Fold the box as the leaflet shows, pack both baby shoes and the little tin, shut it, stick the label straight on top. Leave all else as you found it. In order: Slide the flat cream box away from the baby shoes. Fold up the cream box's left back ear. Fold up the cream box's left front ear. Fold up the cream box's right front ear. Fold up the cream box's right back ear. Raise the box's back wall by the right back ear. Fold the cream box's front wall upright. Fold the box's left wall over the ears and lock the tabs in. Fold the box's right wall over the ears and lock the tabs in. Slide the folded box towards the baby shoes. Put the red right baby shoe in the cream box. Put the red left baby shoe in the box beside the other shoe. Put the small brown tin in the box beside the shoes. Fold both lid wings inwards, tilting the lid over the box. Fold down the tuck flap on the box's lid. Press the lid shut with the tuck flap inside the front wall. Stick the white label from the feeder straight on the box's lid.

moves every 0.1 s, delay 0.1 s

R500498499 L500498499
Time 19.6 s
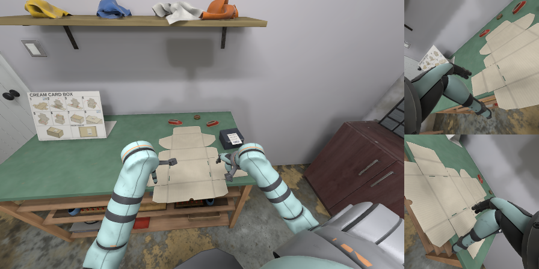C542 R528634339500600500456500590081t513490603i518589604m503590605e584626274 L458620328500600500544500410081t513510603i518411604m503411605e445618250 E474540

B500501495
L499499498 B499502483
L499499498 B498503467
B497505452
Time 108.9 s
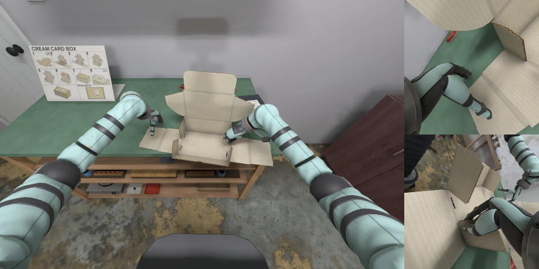C551 R534638350495597525402500481000t512530604i519542605m502538604e588603280 L449633368498599484481484403081t513511603i518411604m503411605e411593285 E501544

L502519503500499501500
L500517497
L499512494
L499505490
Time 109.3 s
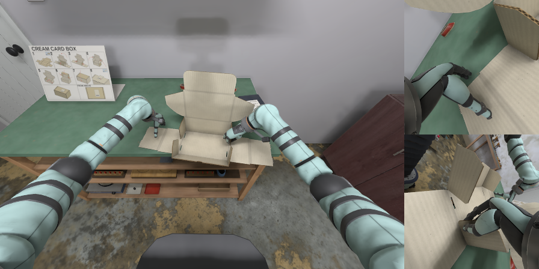C551 R534638350495597525402500481000t512530604i519542605m502538604e588603280 L450641370497598483484482403081t513511603i518411604m503410605e417594287 E501544

R500500499500501500500 L499502486500499500500m501501500
R500500499500503500500 L497501484499498500500m501503501
R500500499500504500500t500517494m502494496 L497501485499497500500m501504501
R500500500500504500500 L498501486499497500500m500505501
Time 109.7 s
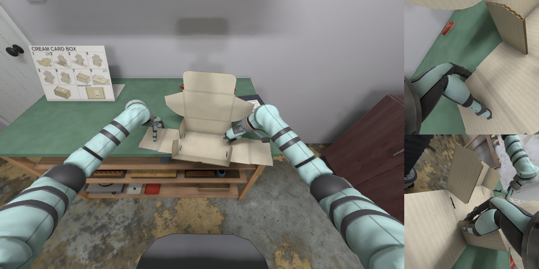C551 R534638350496597526401500484000t511530604i519542605m502539604e588603280 L449641365497599484486484402081t513511603i518411604m504407604e413597284 E501544

R500500500500504500500 L498501487498497500500
R500499500500505500500 L498501488498496500500m500505502
R500499500500505500500 L498501488499496500500m500505502
R499500500500504500500 L498501487499496500500
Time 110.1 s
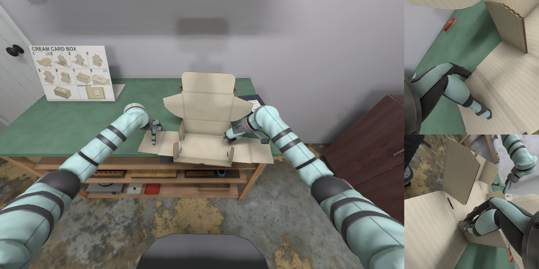C551 R534638350497597526400500490000t510530604i519541604m502539604e589604279 L448641360498599484491484402081t513511603i518410604m504408605e410598280 E501544

R499500500500504500500 L498501487498497500500m500506501
R500500500500505500500t502517494m502492495 L498501487498497500500m499506501
R500500500500505500500 L498501487499496500500
R500500499500504500500 L499501488499496500500
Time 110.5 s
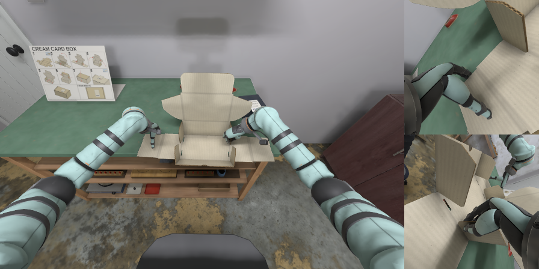C551 R534638350499597526400500496000t510530604i519540604m504540604e589604278 L448641355499599484496484401081t513511603i518411604m504410605e407600277 E501544

R500500499500503500500 L499501490498497500500
L500501494
L500498497
Rt503517494 L500494499
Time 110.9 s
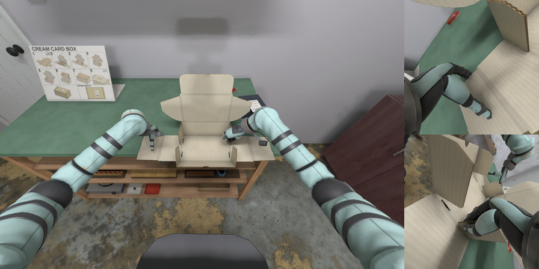C551 R534638350500597526400500500000t510530604i519540604m505540604e589605277 L447641352500599483500483401081t513511603i518411604m503411605e406601275 E501544

L500486500m500503501
L500479501m500498500
R500500499 L501478501m500496499
L501482501
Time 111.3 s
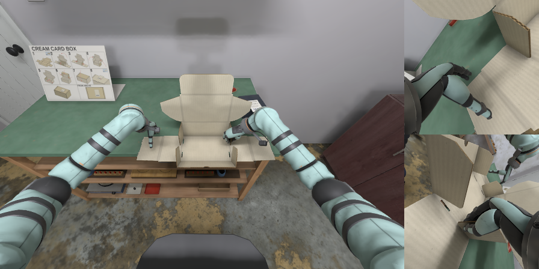C551 R534638350500597526400500500000t511530604i519540604m505540604e590605277 L447635353500598482500482402081t513511603i518411604m503413606e405599276 E501544

Rt504517494i498494497 L500489500
L500494500
hold
hold
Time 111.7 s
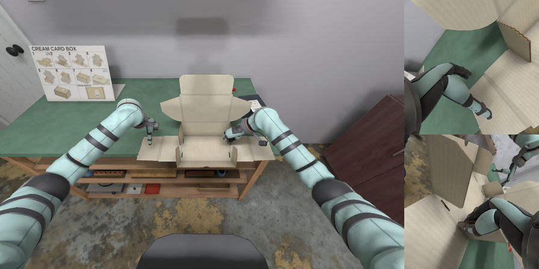C551 R534638350500597526400500500000t511530605i518540604m505540604e590605277 L447631353500598482500482402081t513511603i518411604m503411605e405597278 E501544

hold
R501500499 L501499490504503499500e496507490
R502501499 L501499480507506498500e488512478
L500498471510508498500
L500498464513510497500
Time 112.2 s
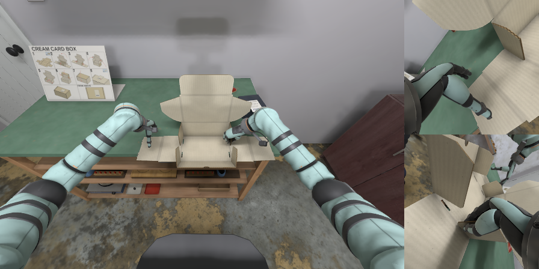C551 R534638350500597526400500500000t511530605i518540604m505540604e590605277 L447632349501599488495488401081t513511603i518411604m503410605e402600273 E501544

L500498461514511497500
Rt505517493m499490494 L500498462514511497500
R501500500 L501499462514511496500
R501500500500501500500 L501500462514511496500
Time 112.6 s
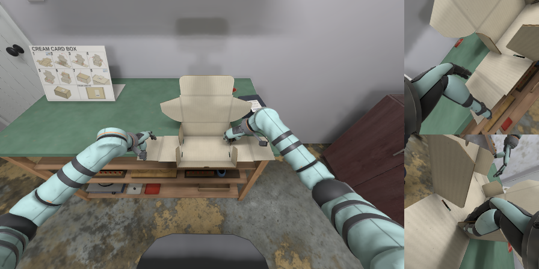C551 R535638350500597526400500500000t511530604i518540604m505540604e590605277 L448631334504600509479509403081t513511603i518411604m503410605e392604254 E501544

L504501463513511496500
L508502465513511495500
L512503468513511495500
L516504470513512494500
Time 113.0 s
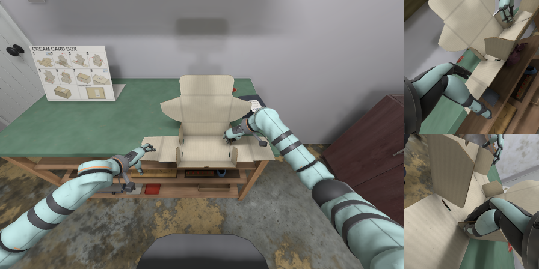C551 R535638350500597526400500500000t511530604i518540604m504540604e590605278 L450631319514595528465531412081t513511603i518411604m503410605e386605232 E501544

L521506473512512493500
L525508476511512493500
L529509478511512492500
L532510480510513492500
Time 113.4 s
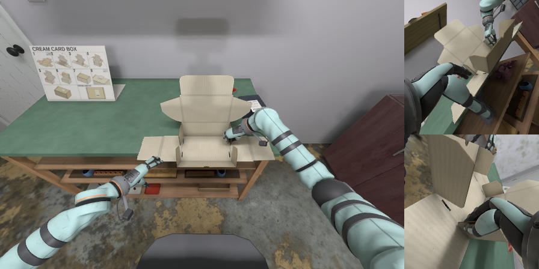C551 R535638350500597526400500500000t511530604i518540604m504540604e590605278 L459634307529586541454550427081t513511603i518411604m503410605e387606217 E501544

L534510481510513492500
L535510483510513491500
L537510488510513491500
L541511493509512490500
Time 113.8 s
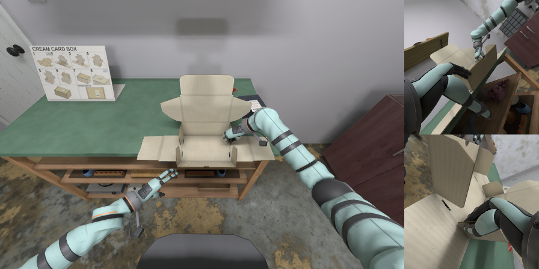C551 R535638351500597526400500500000t511530604i518540604m504540604e590605278 L474639299547574547449567446081t513511603i518411604m503410605e391609216 E501544

L545512501508512490500
L548512507508512491500
L548511513507511491500
L547509516505510492500
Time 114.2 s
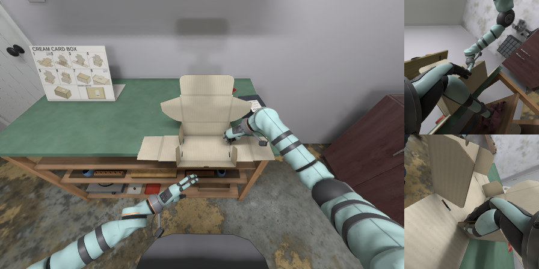C551 R535638351500597526400500500000t511530604i518540604m504540604e590605278 L494644299566559547452580465081t513511603i518411604m503410605e399617228 E501544

L544505514503507494500
L540501511502504496500
L536497508
L531494506
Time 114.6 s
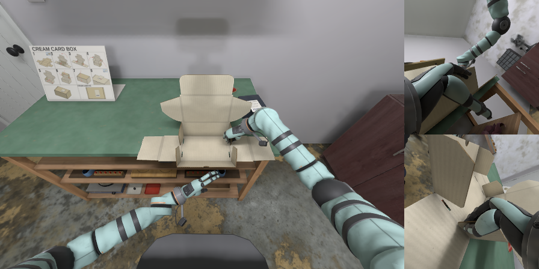C551 R535638350500597526400500500000t511530604i518540604m504540604e590605278 L514647305576549542457587476081t513511603i518411604m503410605e414624242 E501544

L521491506500499501500
L512489507499497503500
L505487507498496504500
L502487506498495503500
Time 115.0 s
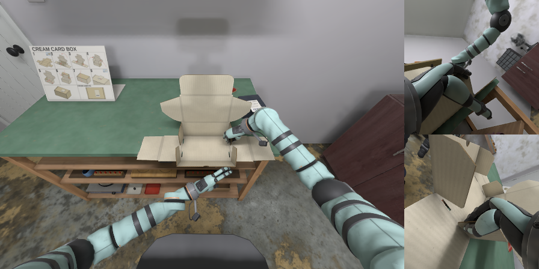C551 R534638350500597526400500500000t511530604i518540604m504540604e589605278 L524644308574551543456586475081t513511603i518411604m503411605e422626245 E501544

Rt505517494i499495498 L500488507497494504500
L500488507497494505500
L500489507497494505500m500499500
L500491507497494504500m500498500
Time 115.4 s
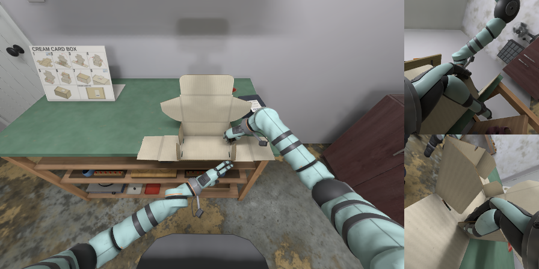C551 R535638350500597526400500500000t511530604i517540604m504540604e589605278 L524639312567557547453582467081t513511603i518411604m503411605e424627242 E501544

L500494503
L500497500499499501500m500498500
hold
hold
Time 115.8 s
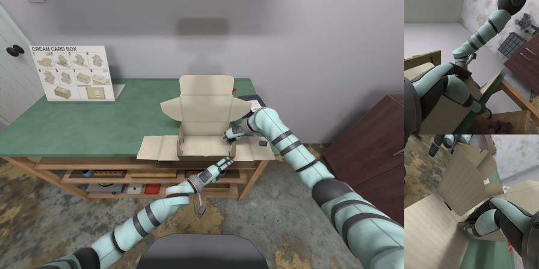C551 R534638350500597526400500500000t511530604i517540604m504540604e589605278 L524637313562562548452579462081t513511603i518411604m504411606e427628240 E501544

L500497503499498501500
L501495506498497503500
L502494507497496504500m499498499
L502494507497495504500
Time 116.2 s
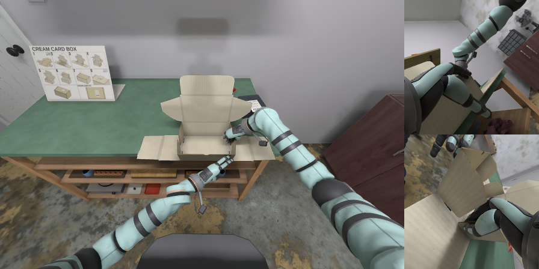C551 R535638350500597526400500500000t511530604i517540604m504540604e589605278 L524637315560564549451577460081t513511603i518411604m504411606e428629240 E501544

L501495507497495504500
L501495506497495503500
Lm498498500
L500498501m498497500
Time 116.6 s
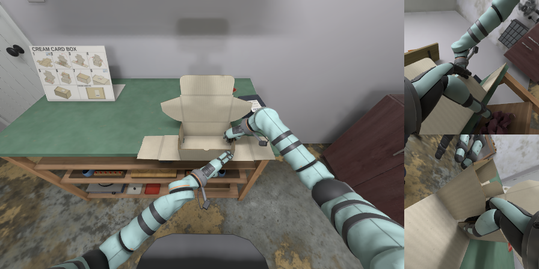C551 R535638350500597526400500500000t511530604i517540604m504540604e589605278 L524635318553569550450572453081t513511603i518411604m504411605e434630239 E501544

hold
hold
hold
R499500499503502500500e497506495 L500499500
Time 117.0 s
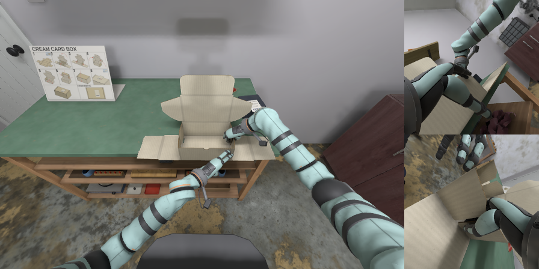C551 R535638350500597526400500500000t511530604i517540604m504540604e589605278 L524635318552569550450572452081t513511603i518411604m504410605e434630239 E501544

R498500498506503500500 L500500502
R497499498508504499500 L500500502
R496499498509504499500 L500500502
R496500497509504499500
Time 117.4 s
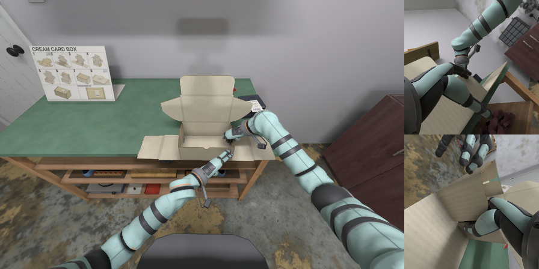C551 R534638351502594533400501504000t511530604i517540604m504540604e589608275 L524635319552569550450572452081t513511603i518411604m504410605e434630240 E501544

R496500497509504500500
R496500497508504500500
R497500498508504499500 Lm498498499
R498500499507503499500
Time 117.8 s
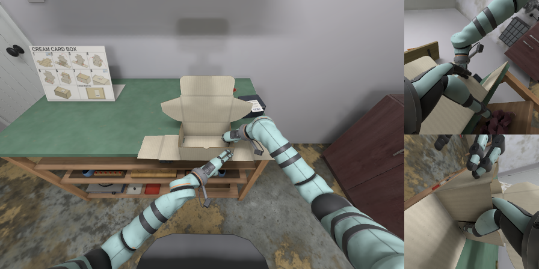C551 R532639350504590544400500509000t511530604i517540604m504540604e589612270 L524635319552569550450572452081t513511603i518411604m504410605e434630240 E501544

R499501499506503500500
R499502500506503500500
R499502500505502500500 Lm499497500
R500502500503501500500
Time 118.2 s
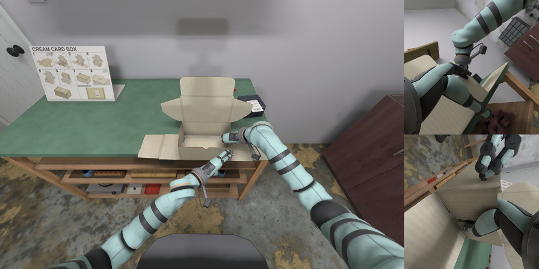C551 R532639351507585552401500514000t512530604i517540604m504540604e588615266 L524635320552569550450572452081t513511603i518411604m503411605e434630240 E501544

R500502500t504516494i500494496m500491494
Lm500497500
hold
Ri500495498m499490494
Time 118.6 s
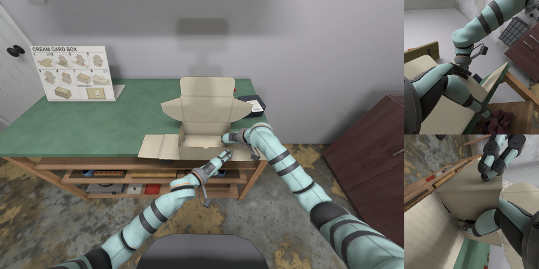C551 R532639351508584553401500514000t512530604i517540603m505540604e588615266 L524635320552569550450572452081t513511603i518411604m503411605e434630240 E501544

hold
R500501500503501500500 Lm500497499
R500501501505501500500
R501501501505500500500
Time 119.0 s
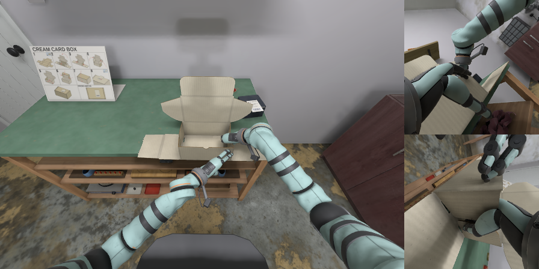C551 R532639351508584554401500515000t512530604i518541604m504541604e588615266 L524635320552569550450572452081t513511603i518411604m503410605e434630240 E501544

R501501501505500500500
hold
Lm500498500
Rt502515495
hold
L499499499499500501500
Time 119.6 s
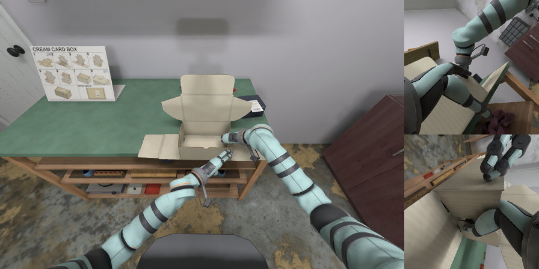C551 R532639352508582557401499515000t512530604i518541604m504541604e588616265 L524635320552569550450572452081t513511603i518411604m504410605e434630241 E501544

L496497494497499503500m499499500
L492495488494498506500
L487493481491498509500m500501500
L480492478490499510500m500502500
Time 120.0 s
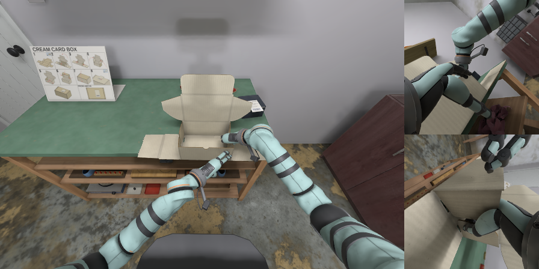C551 R532639352508582557401499515000t512530604i518540604m504541604e588616265 L522634316547576546446565446081t513511603i518411604m503409605e434630238 E501544

L471492480491500509500
L463494485493502507500
L457497492496504504500
L451498498499506501500
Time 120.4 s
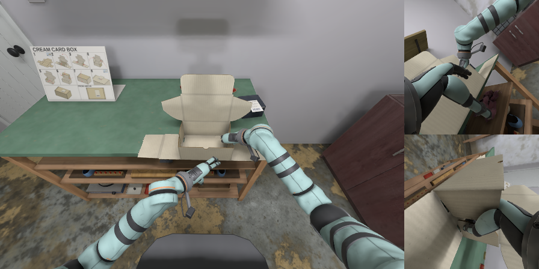C550 R532639352508582557401499515000t512530604i518540604m504541604e588616265 L507632308537586536438552440081t513511603i518411604m503410605e424629235 E501544

L449498500500507500500
L449499500501507499500
L450499500501507499500
L451499500500508499500
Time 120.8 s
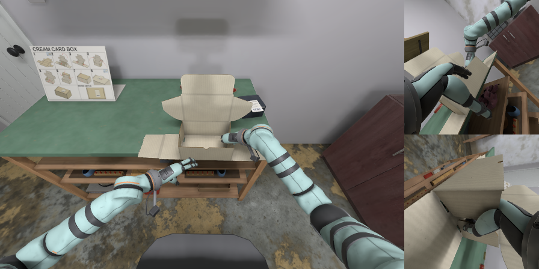C551 R532639352508582557401499515000t512530604i518540604m504541604e588616265 L485632307541585532433552448081t513511603i518411604m503410605e397615237 E501544

L452498500500508499500
L454499501501507499500
L453505503502505498500e477413536
L451511504502503497500e491438525
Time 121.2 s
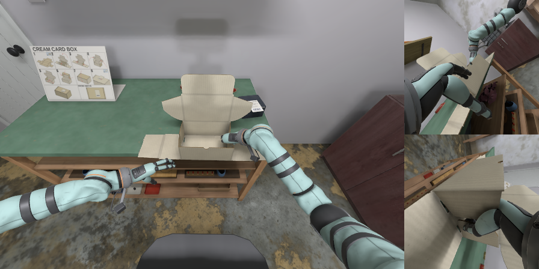C551 R532639352508582557401499515000t512530604i518540604m504541604e589616265 L465632308546584529429555456081t513511603i518411604m503410605e375582246 E501544

L456520502503502495500e499476512
L465531501504501493500e503509504
L472540503505500491500
L477544504505498491500
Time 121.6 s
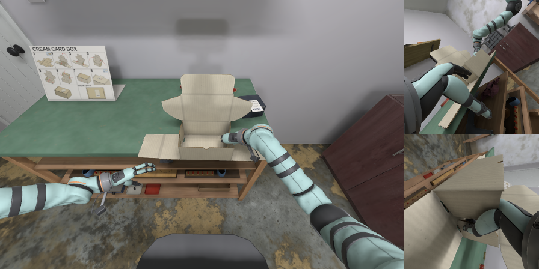C551 R532639352508582557401499515000t512530604i518540604m504541604e588616265 L446643309554577533433563461081t513511603i518411604m503410605e373568252 E501544

L481546504505497491500
L482545505506496491500
L486534512505497493500
L491520522503498495500
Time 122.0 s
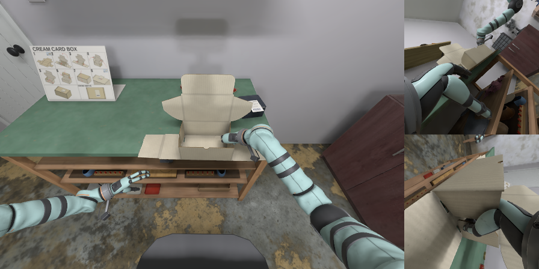C551 R532639352508582557401499515000t512530604i518541604m504541604e589616265 L436664313564565541445576465081t513511603i518411604m503410605e383592254 E501544

L496507530
L500499531
L501496527
L500496521
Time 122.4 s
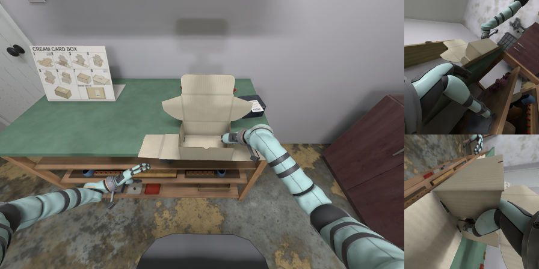C551 R532639352508582557401499515000t512530604i518541604m504541604e589616265 L435665324565563542447578466081t513511603i518411604m503410605e388596260 E501544

L501497512
hold
hold
hold
hold
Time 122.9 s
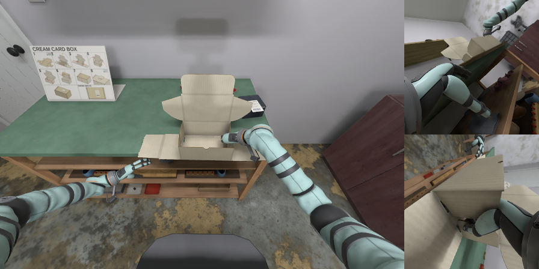C551 R532639352508582557401499515000t512530604i518541604m504541604e589616265 L435665329565563543447578465081t513511603i518411604m503410605e391597263 E501544

hold
L501499500
L502499501
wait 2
L501490500501500498500
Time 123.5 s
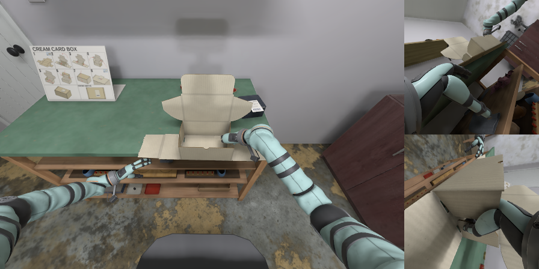C551 R532639352508582557401499515000t512530604i518541604m504541604e589616265 L435665329565563543447578465081t513511603i518411604m503410605e391597263 E501544

L501480500502501497500
L501471501504502495500
L502465503504502494500e490483502
L506462504503504494500
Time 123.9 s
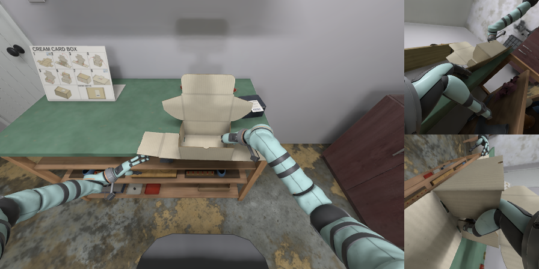C551 R532639352508582557401499515000t512530604i518541604m504540604e589616265 L435656329569557544452582469081t513511603i518411604m503411605e388594262 E501544

L509461505503505495500
L512461506502507497500
L515462508502508498500m501499500
L518464510502508499500
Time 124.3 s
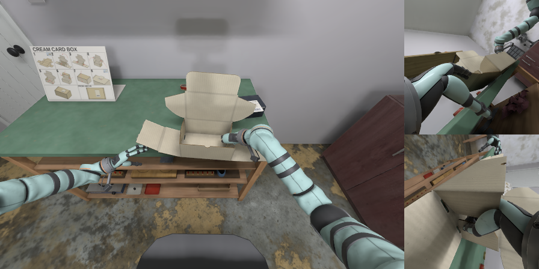C551 R532639352508582557401499515000t512530604i518541604m504540604e589616265 L439639332576552540454586476081t513511603i518411604m503411605e384584264 E501544

L521466511503509499500
L524469513504509500500m500499500
L527472514505509500500
L528474514505510500500i500498499
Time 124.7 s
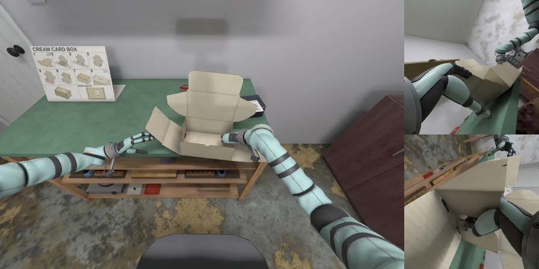C551 R532639352508582557401499515000t512530604i518541604m504539604e589616264 L449625337581550532452587487081t513511603i518412605m504410605e384578269 E501544

L530475514505510501500
L531479513504509501500i500497499
L532484511502508501500
L532490509500506501500e518497520
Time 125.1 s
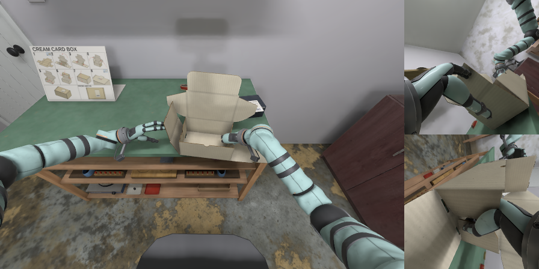C551 R532639352508582557401499515000t512530604i518541604m504539604e589616264 L462616343585548523450587500081t513511603i518411604m504410605e390575278 E501544

L532495506498504500500i500499499e518500518
L531499503498502500500i500500499
L529502500500501502500i500501500
L525505499500500508500i500503501
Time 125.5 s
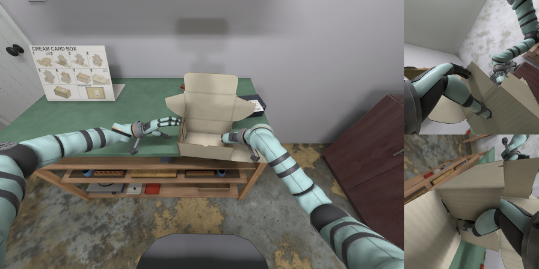C551 R532638351508582557401499515000t512530604i518541604m504539604e588616264 L476614345585549517450586501081t513511603i518410603m504410605e397575285 E501544

L520506499500500514500i500505502
L515506498501500517500i500502501
L512506499501500518500
L510509499500500519500i500501501
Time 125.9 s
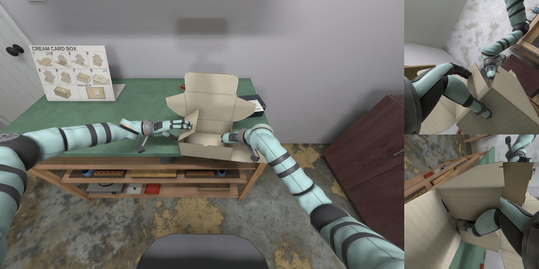C551 R532638351508582557401499515000t512530604i518541604m504539604e589616264 L483618345573566517433574502081t513511603i518412604m504410605e400571288 E501544

R501502500502500500500 L509512499500500519500i500501500
L507512499501499516500i500502500
L506509500501500513500i500503500
L504504500500500508500i500503501
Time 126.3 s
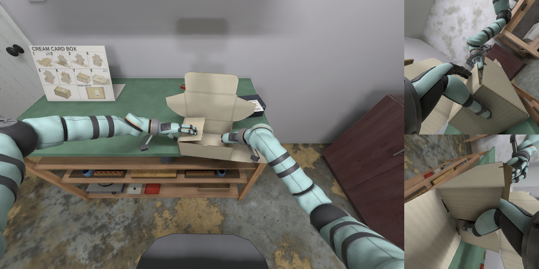C551 R532638352508582557401500515000t512530604i518541604m504539604e588616265 L486624345555582518417555502081t513511603i518413604m504410605e402563292 E501544

Li499504501
Rt500516495m500492495 Li499505501
L500499500i499505501
Li500505501
